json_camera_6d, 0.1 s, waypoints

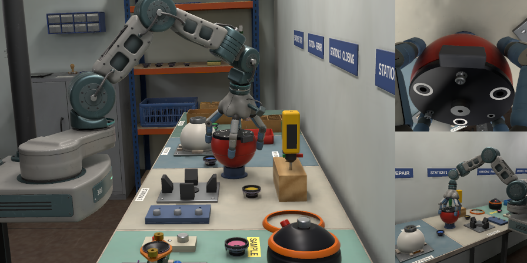R 109 30 1622, -7 91 42, -99 -12 11, 131, tips 0 -75 157, 76 0 158, 0 75 157, -74 0 158. Base. Camera 467, -4 -98 -20
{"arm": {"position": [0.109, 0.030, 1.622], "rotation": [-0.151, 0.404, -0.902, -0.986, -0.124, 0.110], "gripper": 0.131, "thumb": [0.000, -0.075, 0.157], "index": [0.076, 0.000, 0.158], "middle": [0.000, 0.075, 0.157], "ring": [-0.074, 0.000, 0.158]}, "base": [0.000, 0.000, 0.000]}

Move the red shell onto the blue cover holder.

{"arm": {"position": [0.109, 0.029, 1.622], "rotation": [-0.152, 0.404, -0.902, -0.986, -0.125, 0.110], "gripper": 0.156, "thumb": [0.000, -0.088, 0.158], "index": [0.088, 0.000, 0.158], "middle": [0.000, 0.088, 0.157], "ring": [-0.088, 0.000, 0.158]}, "base": [0.001, 0.000, 0.000]}
